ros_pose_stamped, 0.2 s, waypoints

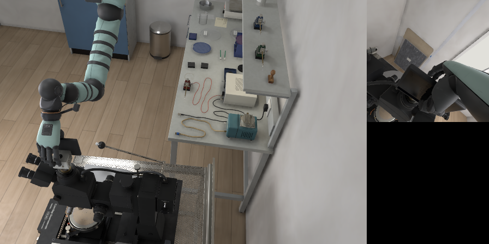R 669 -66 570, -1 0 -100, 100 3 -1, 57, tips 15 18 124, 24 90 125, 5 90 125, -14 82 122, -35 79 112. Base. Camera 1340 357 1548, -67 1 -75, -6 100 6
pose: {position: {x: 0.6687, y: -0.0664, z: 0.5700}, orientation: {x: -0.696, y: -0.718, z: 0.001, w: 0.003}}
gripper: {position: 0.0570}
thumb: {thumb_x: 0.0151, thumb_y: 0.0184, thumb_z: 0.1239}
index: {index_x: 0.0245, index_y: 0.0903, index_z: 0.1254}
middle: {middle_x: 0.0050, middle_y: 0.0905, middle_z: 0.1252}
ring: {ring_x: -0.0139, ring_y: 0.0822, ring_z: 0.1219}
little: {little_x: -0.0347, little_y: 0.0789, little_z: 0.1116}
base: {forward: 0.0000, left: 0.0000, turn_left: 0.000}

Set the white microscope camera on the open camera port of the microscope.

pose: {position: {x: 0.6689, y: -0.0663, z: 0.5683}, orientation: {x: -0.690, y: -0.724, z: -0.002, w: -0.001}}
gripper: {position: 0.0422}
thumb: {thumb_x: 0.0172, thumb_y: 0.0464, thumb_z: 0.1169}
index: {index_x: 0.0226, index_y: 0.0654, index_z: 0.1226}
middle: {middle_x: 0.0040, middle_y: 0.0746, middle_z: 0.1224}
ring: {ring_x: -0.0135, ring_y: 0.0829, ring_z: 0.1218}
little: {little_x: -0.0356, little_y: 0.0826, little_z: 0.1095}
